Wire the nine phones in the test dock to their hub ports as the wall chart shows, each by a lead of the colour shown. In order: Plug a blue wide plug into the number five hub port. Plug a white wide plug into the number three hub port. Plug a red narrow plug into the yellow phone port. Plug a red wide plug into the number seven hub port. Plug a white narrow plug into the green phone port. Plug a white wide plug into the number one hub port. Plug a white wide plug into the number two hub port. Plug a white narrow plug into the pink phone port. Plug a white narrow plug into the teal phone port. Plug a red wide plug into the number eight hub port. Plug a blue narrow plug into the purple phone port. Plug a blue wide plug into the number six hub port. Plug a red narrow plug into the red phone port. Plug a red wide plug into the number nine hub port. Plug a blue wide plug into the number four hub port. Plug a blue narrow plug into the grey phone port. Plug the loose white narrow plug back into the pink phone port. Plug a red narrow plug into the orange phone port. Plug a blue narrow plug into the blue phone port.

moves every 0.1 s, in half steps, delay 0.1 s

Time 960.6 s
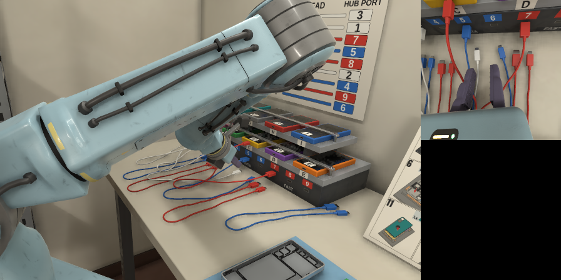C520 R521586436554567551570499428025e523504351

R521530531500510502500
R513526528500506500500e501534524
R505520525
R493510521
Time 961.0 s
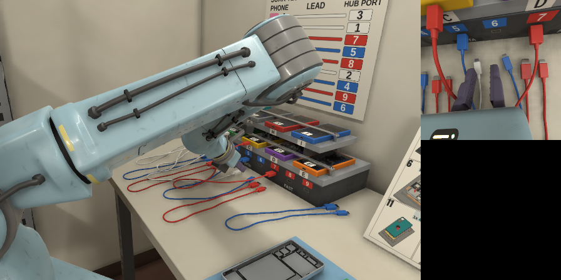C520 R525593442557568547564500423020e523510358

R485502520
R488504513
R495506505
R500510500
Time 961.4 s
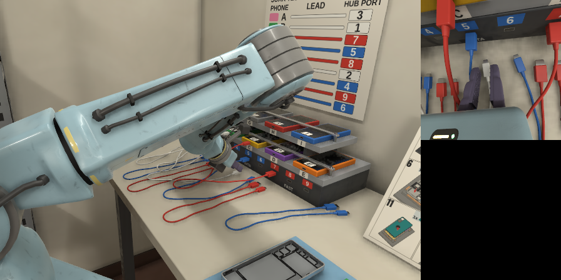C520 R523594446557567547564500423017e522513362

R500514500
R500514500
R500510500
hold
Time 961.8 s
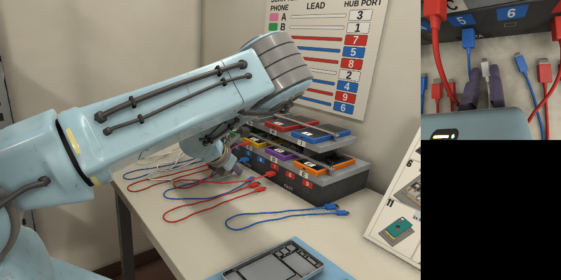C520 R523597446557567547564500423017e522515362

hold
R500500500500500500490
hold
hold
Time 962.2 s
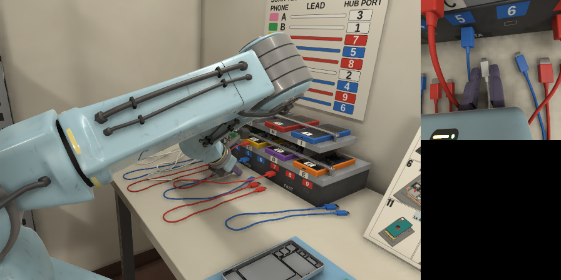C520 R523597446557567547564500423014e522515363

hold
hold
hold
R491486493
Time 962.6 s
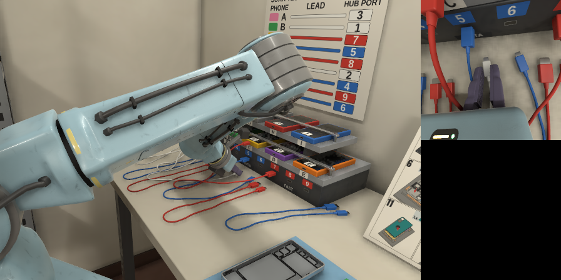C520 R523597446557567547564500423011e522515363

R478470485
R465454476e491456487
R457444471e486446486
R452430484500502500500e472434495
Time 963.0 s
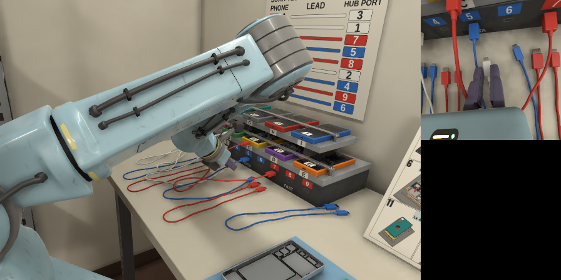C520 R518592443557567548564500423011e521509361

R447418504500504500500e457426507
R447414522500504500500e448428516
R446416534500504500500e445436524
R439436551500506500500e442460543
